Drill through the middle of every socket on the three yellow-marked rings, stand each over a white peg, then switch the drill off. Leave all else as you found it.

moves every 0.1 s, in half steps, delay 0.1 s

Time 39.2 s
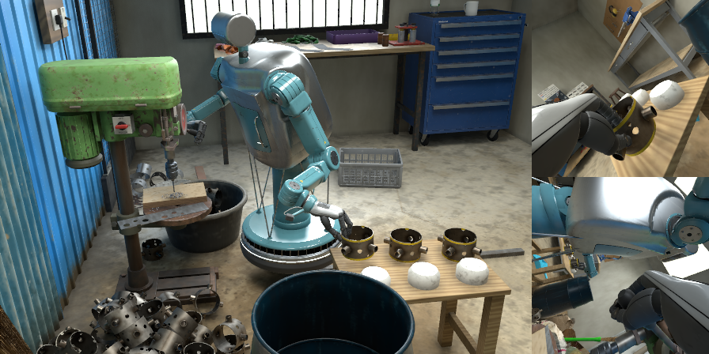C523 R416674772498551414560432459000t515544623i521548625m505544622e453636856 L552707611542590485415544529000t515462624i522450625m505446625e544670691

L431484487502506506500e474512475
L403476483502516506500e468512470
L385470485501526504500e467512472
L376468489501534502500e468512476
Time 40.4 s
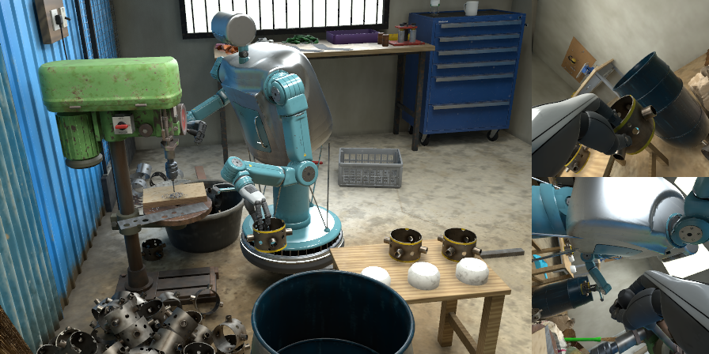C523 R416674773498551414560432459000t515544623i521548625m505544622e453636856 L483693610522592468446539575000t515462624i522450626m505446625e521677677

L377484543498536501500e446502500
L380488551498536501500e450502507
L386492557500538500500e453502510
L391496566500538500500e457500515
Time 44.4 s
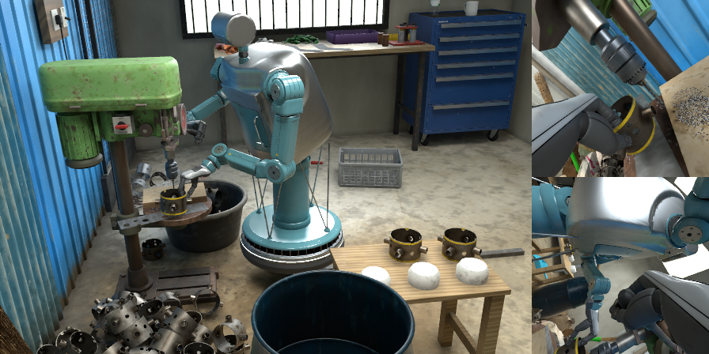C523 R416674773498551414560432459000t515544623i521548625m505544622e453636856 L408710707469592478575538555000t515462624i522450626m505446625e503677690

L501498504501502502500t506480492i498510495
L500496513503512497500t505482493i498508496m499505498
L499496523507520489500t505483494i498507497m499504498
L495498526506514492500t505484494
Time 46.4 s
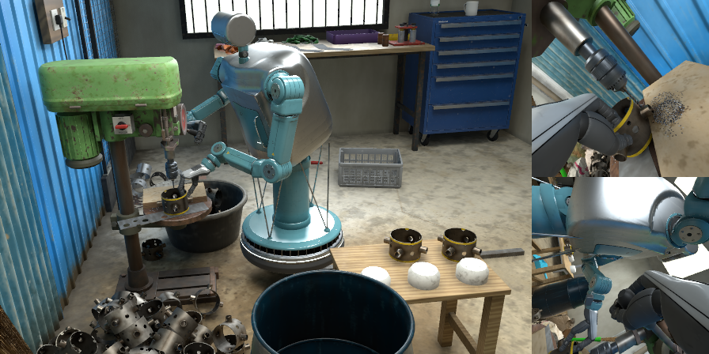C523 R416674773498551414560432459000t515544623i521548625m505544622e453636856 L408712715472595484581532548000t517462624i522448626m505446625e500677689

hold
hold
hold
hold
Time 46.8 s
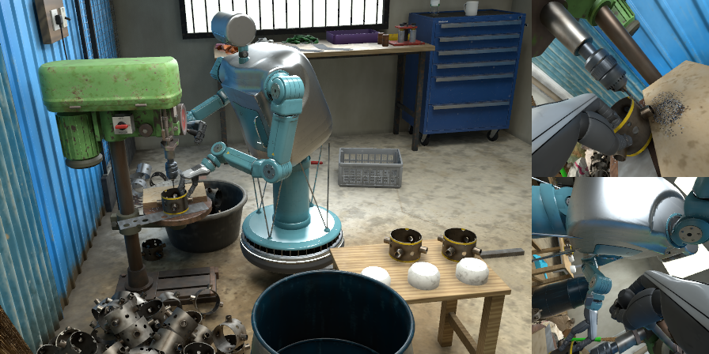C523 R416674773498551414560432459000t515544623i521548625m505544622e453636856 L408712715472595484581532548001t516463624i522448626m505447625e500677689

hold
hold
hold
hold
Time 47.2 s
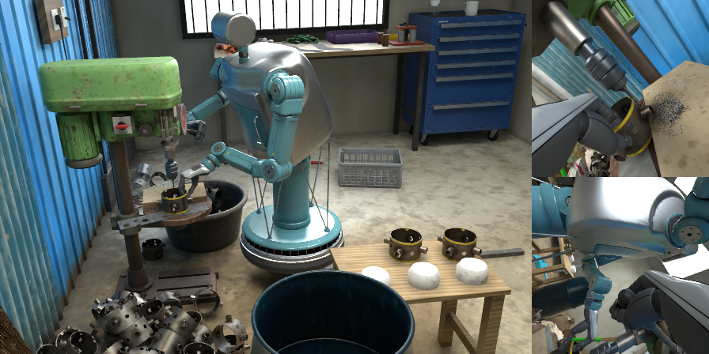C523 R416674773498551414560432459000t515544623i521548625m505544622e453636856 L408712715472595484581532548001t516463624i522448626m505447625e500677689

hold
hold
hold
hold
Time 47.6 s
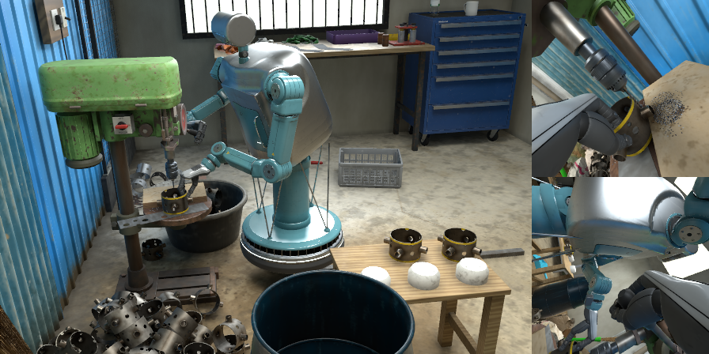C523 R416674773498551414560432459000t515544623i521548625m505544622e453636856 L408712715472595484581532548001t516463624i522448626m505447625e500677689

hold
hold
hold
L500498500495512504500
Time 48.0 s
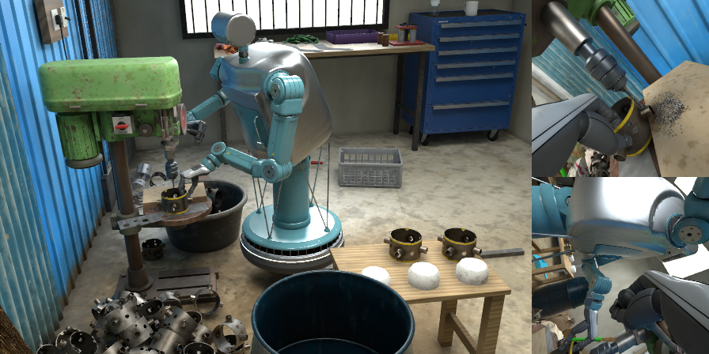C523 R416674773498551414560432459000t515544623i521548625m505544622e453636856 L408712715472595484581532548001t516463624i522448626m505447625e500677689

L500498500492520509500
L502498499494516508500m500501500
L501498502
L499500502
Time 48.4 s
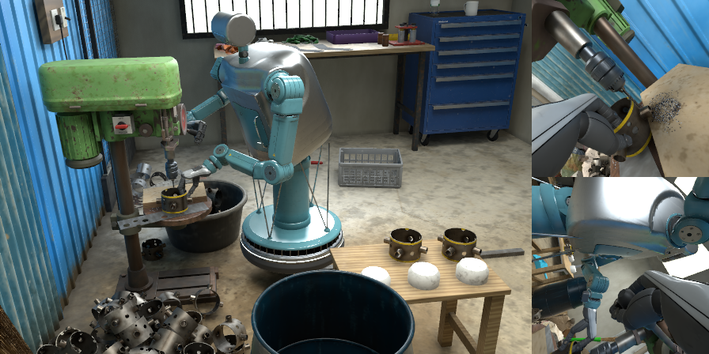C523 R416674773499551414560432459000t515544623i521548625m505544622e453636856 L408712715468593484584536540000t516463624i522448626m505447624e501677685

L499502502
hold
hold
hold
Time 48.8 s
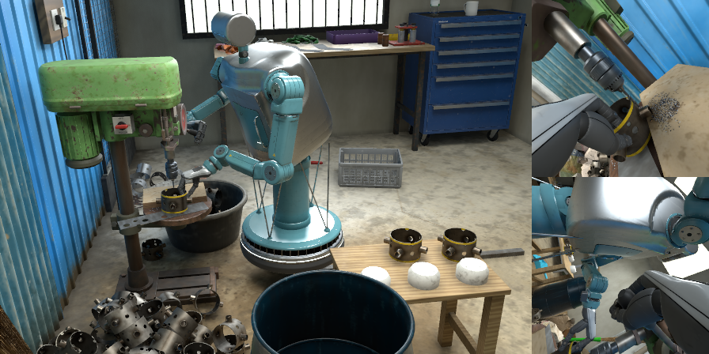C523 R416674773499551414560432459000t515544623i521548625m505544622e453636856 L407712715467593484584537539000t515462624i522448626m505447625e501677685

hold
hold
L500498500
hold
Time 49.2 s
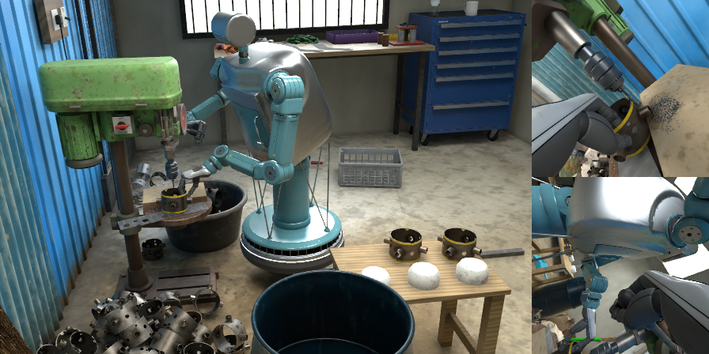C523 R416674773499551414560432459000t515544623i521548625m505544622e453636856 L407712715467593484584537539000t515462624i522448626m505447625e501677685

hold
hold
hold
hold
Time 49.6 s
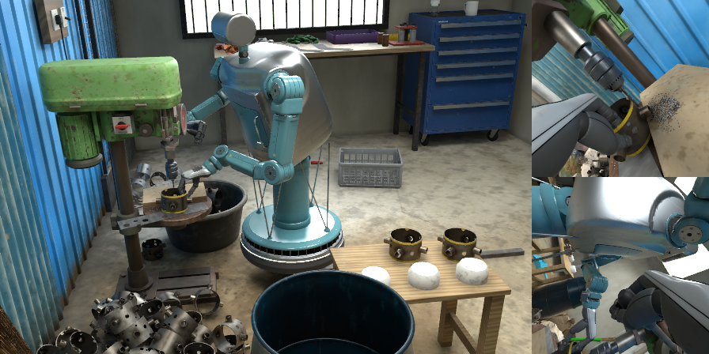C523 R416674773498551414560432459000t515544623i521548625m505544622e453636856 L407712715467593484584537539000t515462624i522448626m505447625e501677685

hold
hold
hold
hold
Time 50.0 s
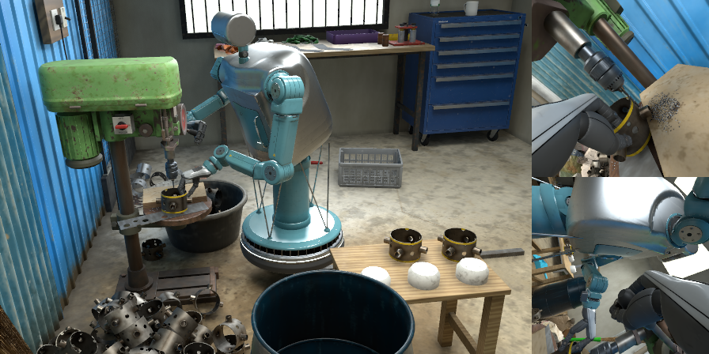C523 R416674773499551414560432459000t515544623i521548625m505544622e453636856 L407712715467593484584537539000t515462624i522448626m505447625e501677685

hold
hold
hold
hold
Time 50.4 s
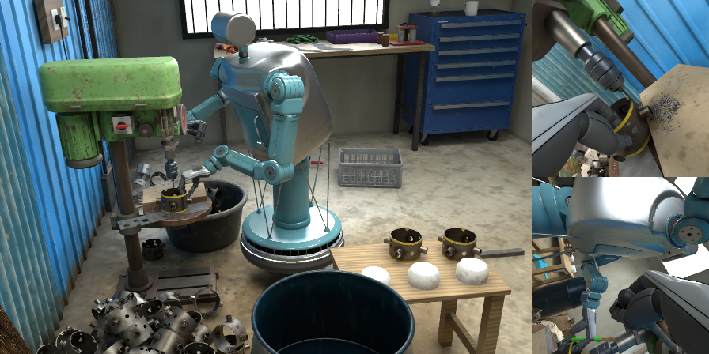C523 R416674773499551414560432459000t515544623i521548625m505544622e453636856 L407712715467593484584537539000t515462624i522448626m505447625e501677685

hold
hold
hold
Li498508497
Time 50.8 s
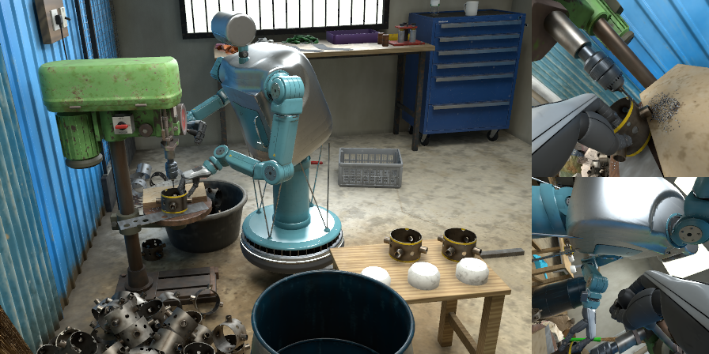C523 R416674773499551414560432459000t515544623i521548625m505544622e453636856 L407712715467593484584537539000t515462624i522448626m505447625e501677685

hold
hold
hold
hold
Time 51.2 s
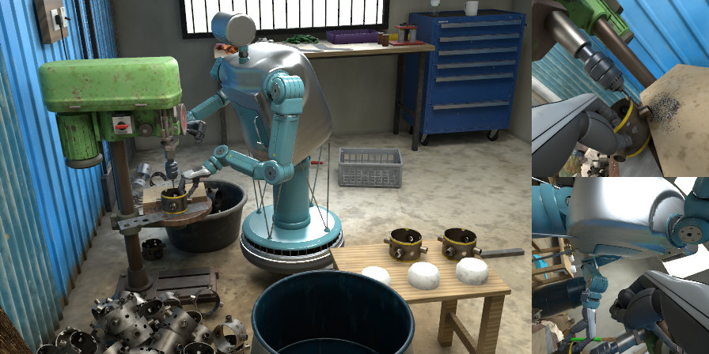C523 R416674773499551414560432459000t515544623i521548625m505544622e453636856 L407712715467593484584537539000t515462624i521448626m505447625e501677685

hold
Ri496467478
hold
hold
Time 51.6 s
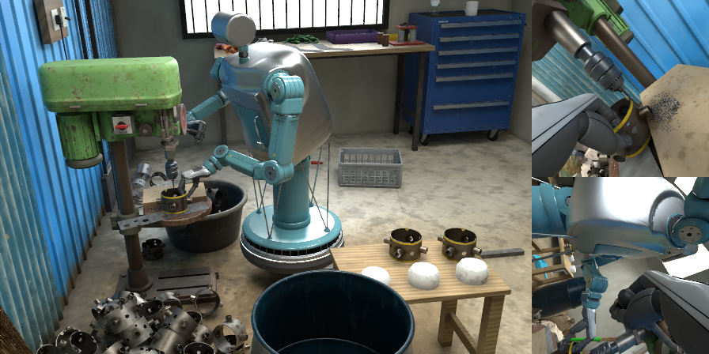C523 R416674773499551414560432459000t515544623i521548625m505544622e453636856 L407712715467593484584537539000t515462624i521448626m505447625e501677685

L498496501507502496500
L496496499514502490500
L498496499510502493500
L498498501
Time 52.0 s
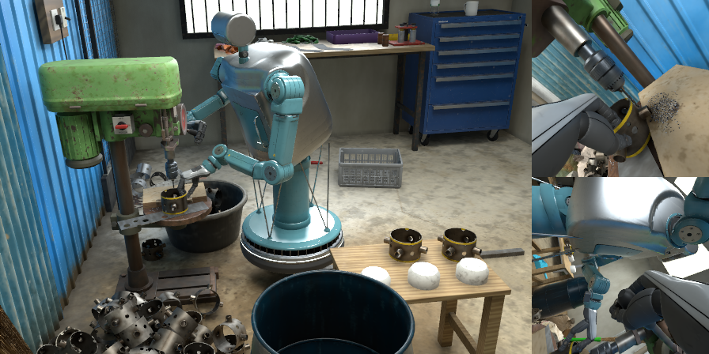C523 R416674773498551414560432459000t515544623i521548625m505544622e453636856 L407712715470595489586531540000t515462624i521448626m505447625e501677684

L500500500500500500500
L501502502
hold
hold
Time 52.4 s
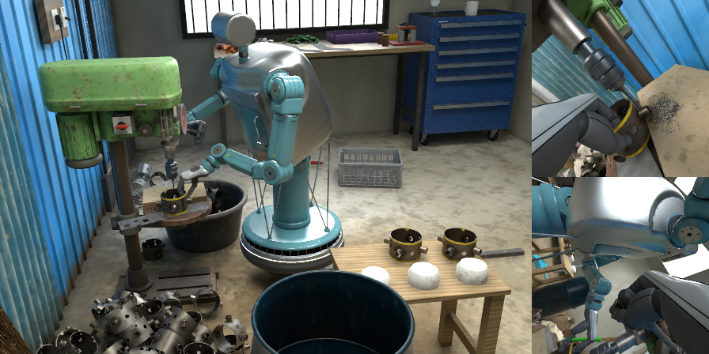C523 R416674773498551414560432459000t515544623i521548625m505544622e453636856 L407713715472596491587529540000t515462624i521447626m505447625e501677684

hold
hold
hold
L499498502t500488496
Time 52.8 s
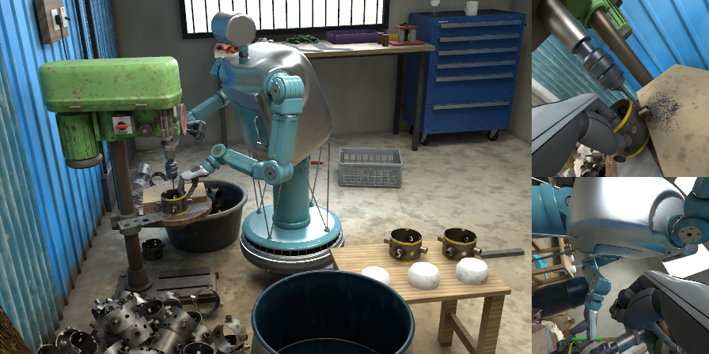C523 R416674773498551414560432459000t515544623i521548625m505544622e453636856 L407713715472596491587529540000t515462624i521447626m505447625e501677684

hold
hold
hold
hold
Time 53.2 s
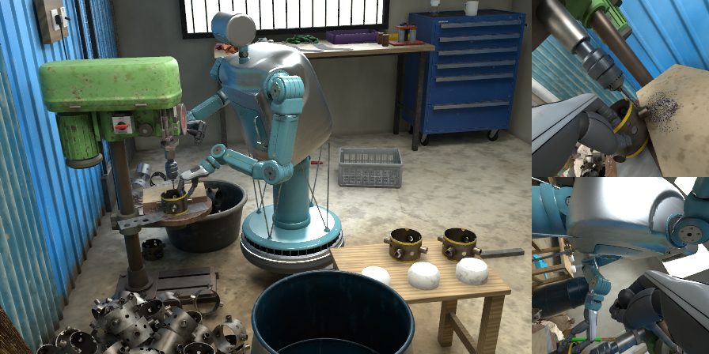C523 R416674773498551414560432459000t515544623i521548625m505544622e453636856 L407713716472596491587529541000t515462624i521447626m505447625e500677685

hold
hold
hold
hold
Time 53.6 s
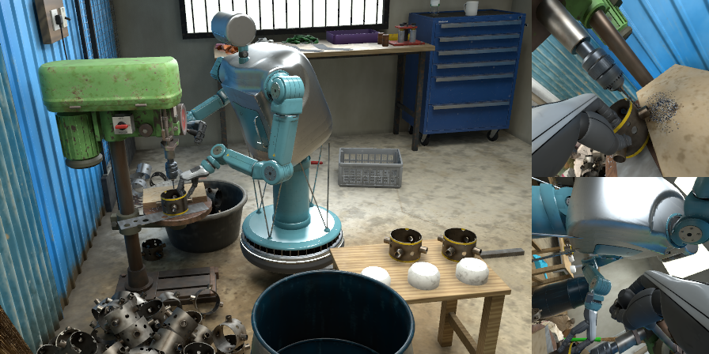C523 R416674773499551414560432459000t515544623i521548625m505544622e453636856 L407713716472596491587529541000t515462624i521447626m505447625e500677685

hold
Li500509497m500502499
hold
hold
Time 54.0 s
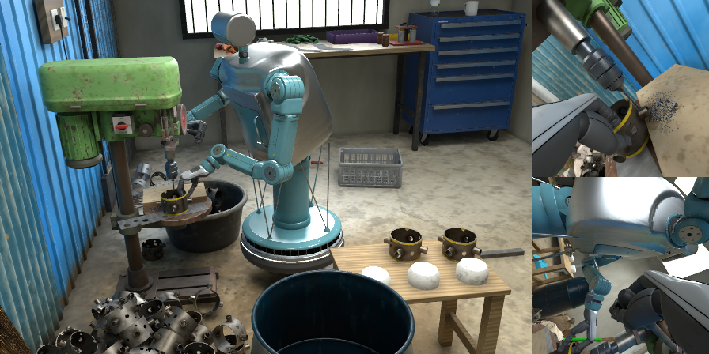C523 R416674773499551414560432459000t515544623i521548625m505544622e453636856 L407713716472596491587529541000t515462624i521447626m505447625e500677685

hold
hold
hold
hold
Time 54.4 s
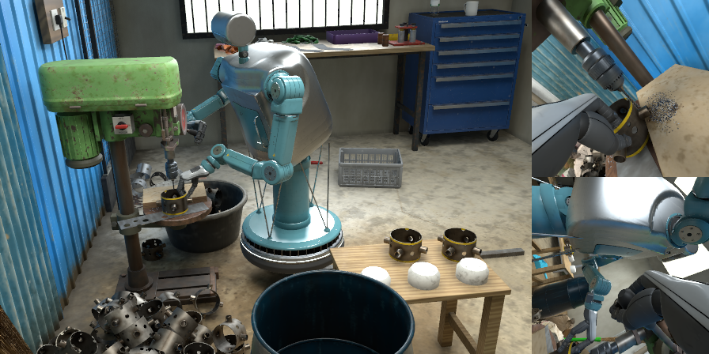C523 R416674773499551414560432459000t515544623i521548625m505544622e453636856 L407713716472596491587529541000t515462624i522448626m505448625e500677685

hold
hold
hold
hold
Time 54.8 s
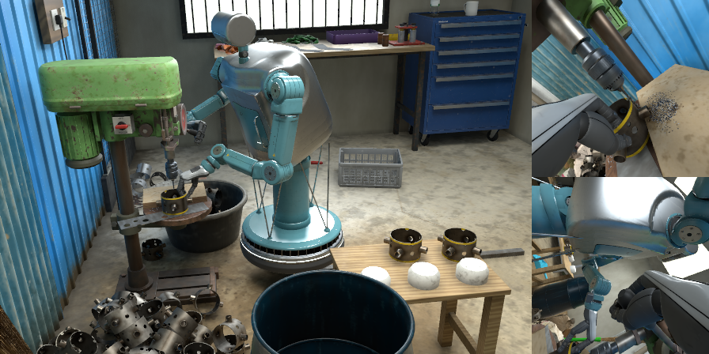C523 R416674773498551414560432459000t515544623i521548625m505544622e453636856 L407713716472596491587529541000t515462624i522448626m505448625e500677685

hold
hold
hold
hold
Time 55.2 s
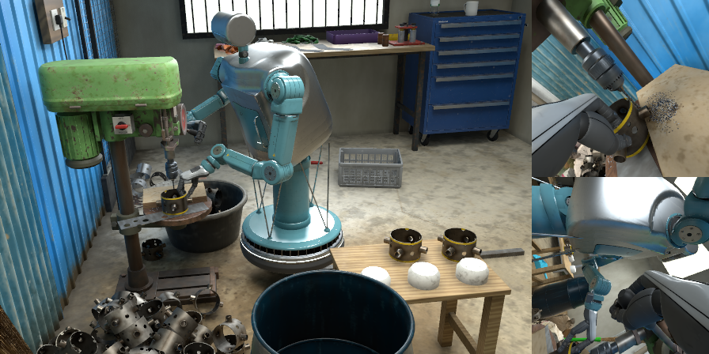C523 R416674773499551414560432459000t515544623i521548625m505544622e453636856 L407713716472596491587529541000t515462624i522448626m505448625e500677685

hold
L499498498503506503500
L499496496506512505500
hold
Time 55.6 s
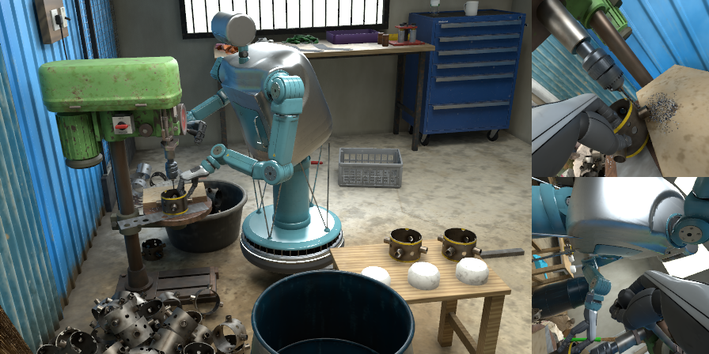C523 R416674773499551414560432459000t515544623i521548625m505544622e453636856 L407713716472596491587529540000t515462624i522448626m505448624e501677684

L498498501
L499500502
L499502502
Lt502488496m500500499
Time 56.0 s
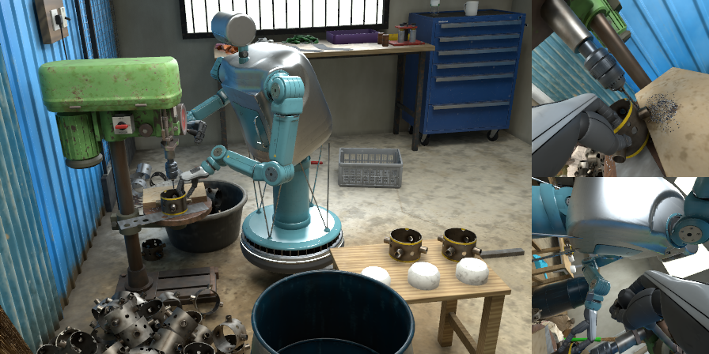C523 R416674773498551414560432459000t515544623i521548625m505544622e453636856 L407713715470595495588530537000t515462624i522447626m505448624e501677682

hold
hold
hold
hold
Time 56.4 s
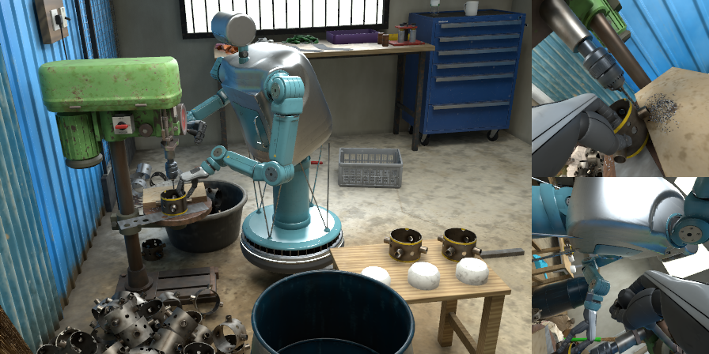C523 R416674773499551414560432459000t515544623i521548625m505544622e453636856 L407713715470595495588530537000t515462624i522447626m505448624e501677682

hold
hold
hold
hold
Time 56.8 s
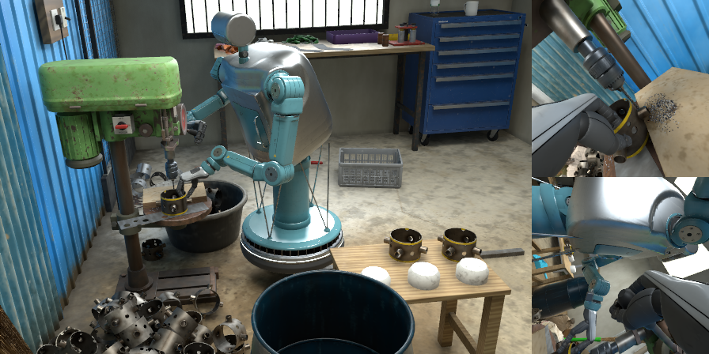C523 R416674773499551414560432459000t515544623i521548625m505544622e453636856 L407713715470595495588530537000t515462624i522447626m505448624e501677682

hold
hold
hold
hold
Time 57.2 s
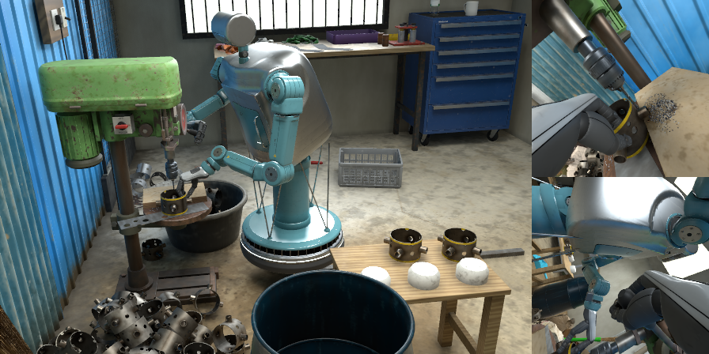C523 R416674773499551414560432459000t515544623i521548625m505544622e453636856 L407713715470595495588530537000t515462624i522447626m505448624e501677682

hold
hold
hold
hold
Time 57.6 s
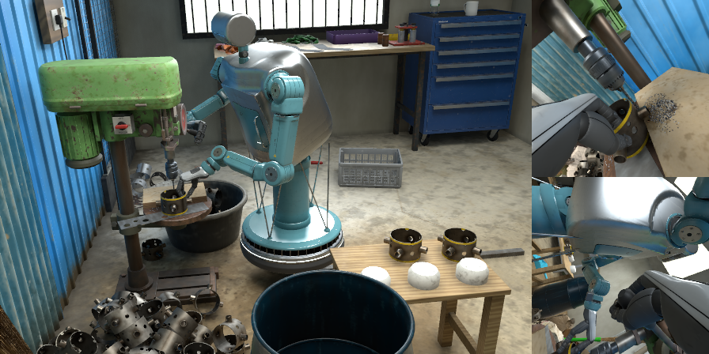C523 R416674773499551414560432459000t515544623i521548625m505544622e453636856 L407713715470595495588530537000t515462624i522447626m505448624e501677682

hold
hold
hold
hold
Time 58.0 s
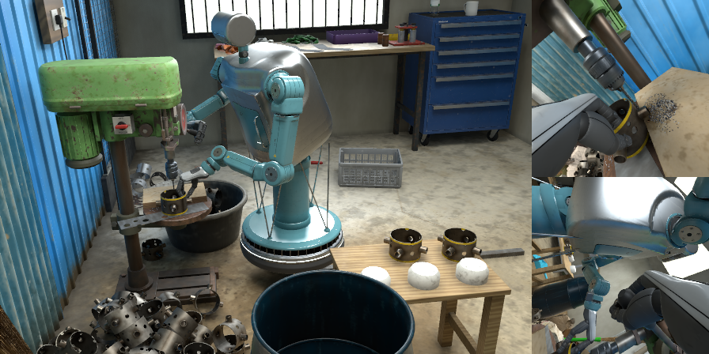C523 R416674773499551414560432459000t515544623i521548625m505544622e453636856 L407713715470595495588530537000t515462624i522447626m505448624e501677682

hold
hold
hold
hold
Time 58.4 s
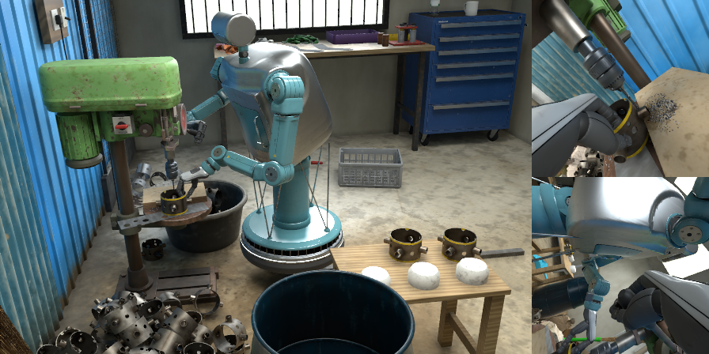C523 R416674773499551414560432459000t515544623i521548625m505544622e453636856 L407713715470595495588530537000t515462624i522447626m505448624e501677682

hold
hold
hold
hold
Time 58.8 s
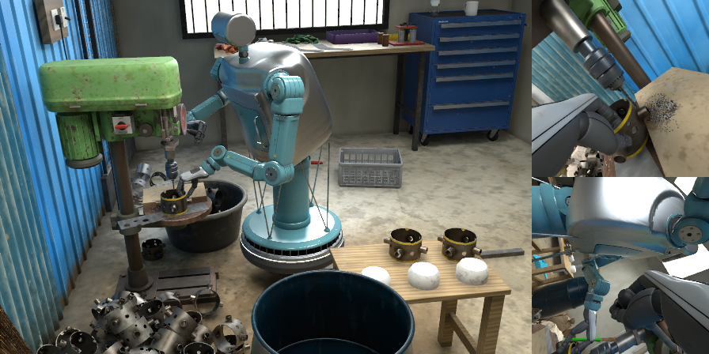C523 R416674773499551414560432459000t515544623i521548625m505544622e453636856 L407713715470595495588530537000t515462624i522447626m505448624e501677682

hold
hold
hold
hold
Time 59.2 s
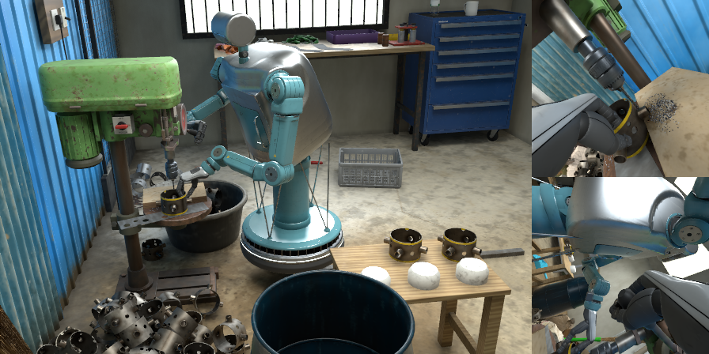C523 R416674773499551414560432459000t515544623i521548625m505544622e453636856 L407713715470595495588530537000t515462624i522447626m505448624e501677682

hold
hold
hold
hold
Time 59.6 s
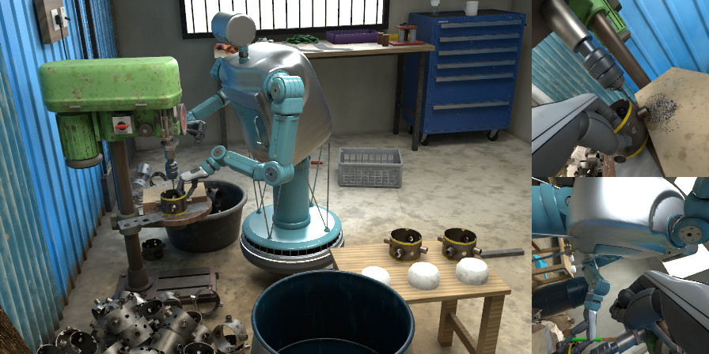C523 R416674773499551414560432459000t515544623i521548625m505544622e453636856 L407713715470595495588530537000t515462624i522447626m505448624e501677682

hold
hold
hold
hold
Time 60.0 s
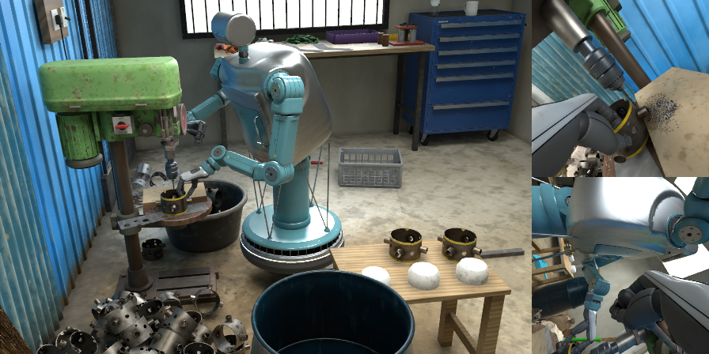C523 R416674773499551414560432459000t515544623i521548625m505544622e453636856 L407713715470595495588530537000t515462624i522447626m505448624e501677682

hold
hold
hold
hold
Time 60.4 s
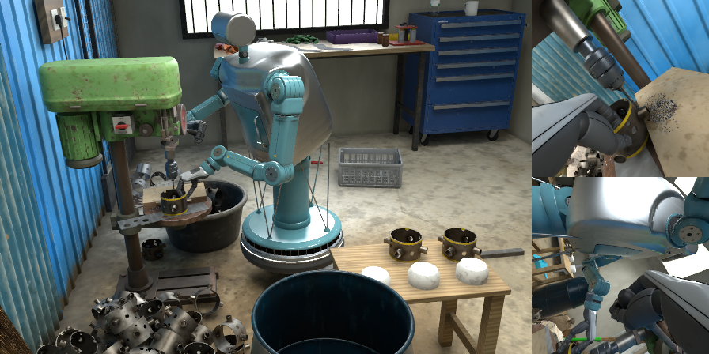C523 R416674773499551414560432459000t515544623i521548625m505544622e453636856 L407713715470595495588530537000t515462624i522447626m505448624e501677682

hold
hold
hold
hold
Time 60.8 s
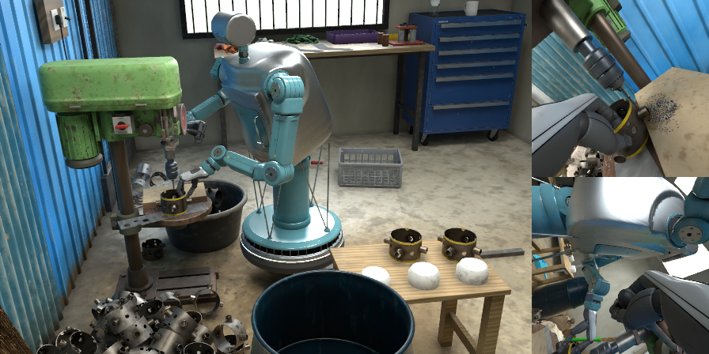C523 R416674773499551414560432459000t515544623i521548625m505544622e453636856 L407713715470595495588530537000t515462624i522447626m505448624e501677682

hold
hold
hold
hold
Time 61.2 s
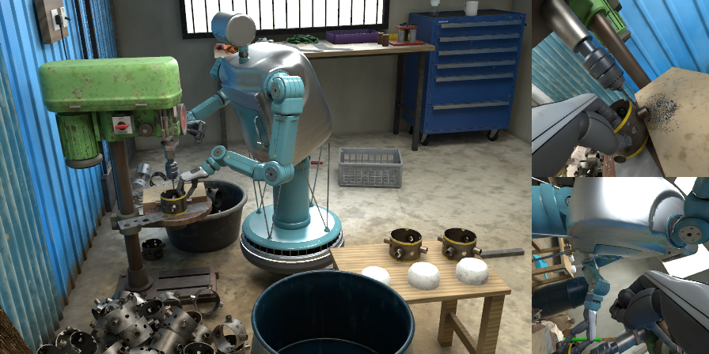C523 R416674773499551414560432459000t515544623i521548625m505544622e453636856 L407713715470595495588530537000t515462624i522447626m505448624e501677682

hold
hold
hold
hold
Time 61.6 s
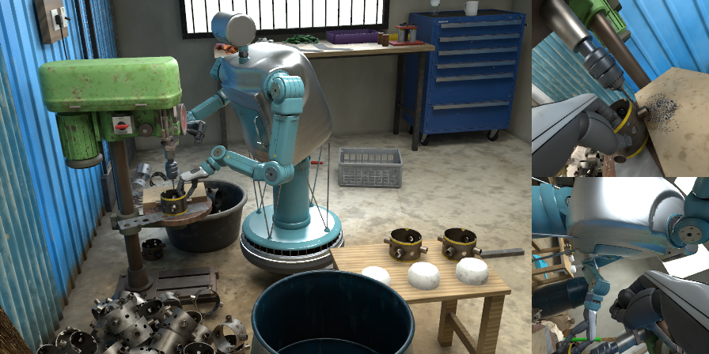C523 R416674773499551414560432459000t515544623i521548625m505544622e453636856 L407713715470595495588530537000t515462624i522447626m505448624e501677682

Li498510496m500502499
hold
hold
hold
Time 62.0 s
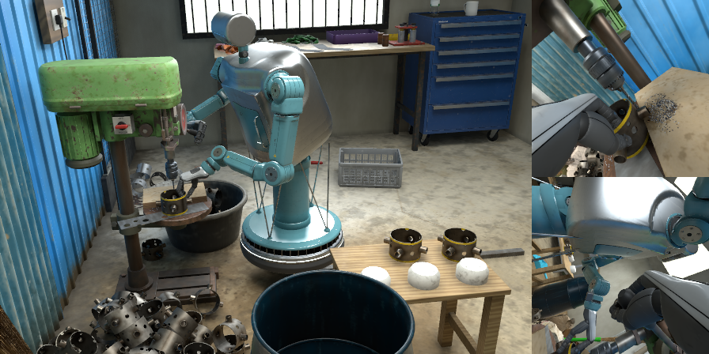C523 R416674773499551414560432459000t515544623i521548625m505544622e453636856 L407713715470595495588530537000t515462624i521448626m505448623e501677682

hold
hold
hold
hold
